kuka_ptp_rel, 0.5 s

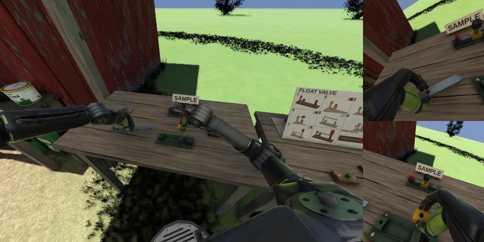R joints 40 36 -38 117 -156 92 -96, 526 -168 85, 20 35 -91, 86 -52 -1, 24, tips 14 25 124, 23 64 125, 6 65 125, -10 43 56, -22 42 51. L joints 104 27 -123 85 74 -35 67, 608 91 69, -3 -16 -99, -99 15 0, 15, tips 15 -31 124, 24 -61 125, 6 -61 126, -10 -43 55, -22 -42 50. Torso joints 412. Base. Head -18 43. Camera 103 -26 536, 69 -23 -68, -31 -95 0

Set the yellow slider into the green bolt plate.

R: PTP_REL {A1 4.40, A2 -0.66, A3 -13.78, A4 0.08, A5 -2.38, A6 -2.06, A7 10.98}
R: GRIP(9.5)
L: PTP_REL {A1 -8.05, A2 -1.00, A3 9.03, A4 -11.96, A5 24.53, A6 1.04, A7 -45.80}
L: GRIP(0.5)
